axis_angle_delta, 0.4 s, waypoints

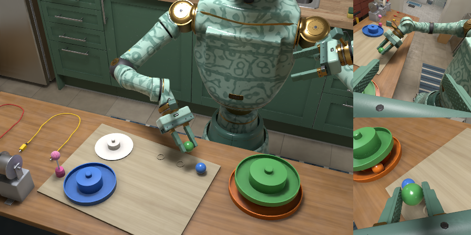R 568 -85 93, 51 62 -59, 77 -64 -1, 34. L 399 198 348, 3 -90 -44, -100 -4 1, 110. Camera 1498 162 1043, -72 -22 -65, -29 96 -1

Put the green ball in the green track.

right position: 0.6 14.5 3.0; rotation: 0.08 -0.05 1.00 16.7; gripper: 2.4
left position: 0.0 0.1 0.0; rotation: -0.92 -0.39 -0.10 0.1
